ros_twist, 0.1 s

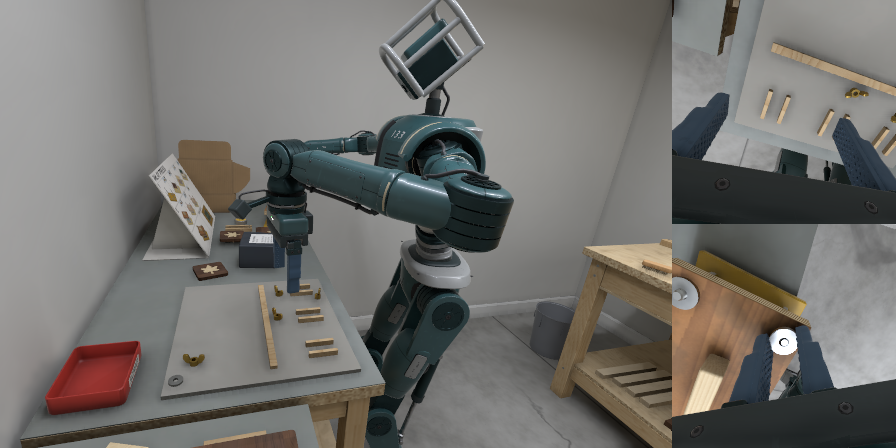R 432 -547 99, 0 -2 -100, -73 -68 2, 22. L 354 385 197, -2 0 -100, 36 -93 -1, 92. Base. Camera 289 981 498, -3 -95 -32, -100 1 7

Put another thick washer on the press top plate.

right_twist: {linear: {x: 0.000, y: 0.000, z: -0.026}, angular: {x: 0.00, y: 0.00, z: 0.00}}
right_gripper: {position: 0.012}
left_twist: {linear: {x: 0.000, y: 0.000, z: 0.000}, angular: {x: 0.00, y: 0.00, z: 0.00}}
left_gripper: {position: 0.092}
cmd_vel: {linear: {x: 0.000, y: 0.000}, angular: {z: 0.00}}
